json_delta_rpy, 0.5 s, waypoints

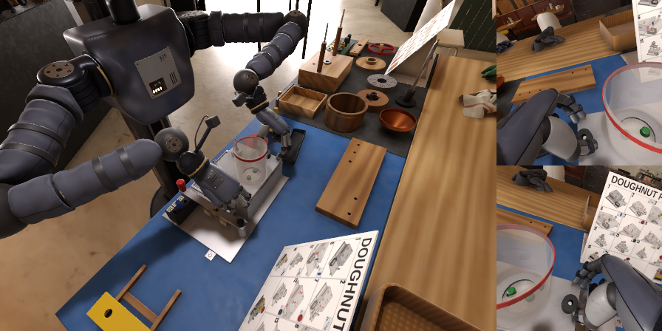R 507 -122 110, 3 33 -94, 99 -11 0, 32, tips 3 21 123, 23 68 125, 6 69 125, -10 40 66, -21 39 59. L 494 59 110, 10 -33 -94, -95 -31 1, 38, tips 22 -16 125, 24 -69 126, 6 -68 125, -10 -41 66, -21 -40 59. Base. Camera 763 -369 625, -43 50 -75, 79 61 -5

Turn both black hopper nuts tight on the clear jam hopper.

{"right": {"position": {"x": -40.8, "y": 10.9, "z": -1.6}, "rotation": {"roll": 0.3, "pitch": -0.3, "yaw": -0.1}, "grip": 0.29, "thumb": {"thumb_x": 14.8, "thumb_y": 4.7, "thumb_z": 1.4}, "index": {"index_x": 0.0, "index_y": 2.0, "index_z": 0.0}, "middle": {"middle_x": 0.0, "middle_y": 0.5, "middle_z": 0.1}, "little": {"little_x": 0.3, "little_y": 0.0, "little_z": 0.1}}, "left": {"position": {"x": -38.3, "y": -4.3, "z": 0.3}, "rotation": {"roll": 0.2, "pitch": -0.2, "yaw": 0.2}, "grip": 0.28, "thumb": {"thumb_x": -8.2, "thumb_y": -10.1, "thumb_z": -0.9}, "index": {"index_x": -0.2, "index_y": 0.0, "index_z": 0.1}, "middle": {"middle_x": 0.0, "middle_y": -1.5, "middle_z": -0.1}, "little": {"little_x": 0.1, "little_y": 0.0, "little_z": 0.1}}, "base": {"forward": 0.6, "left": 0.0, "turn_left": 0.4}}
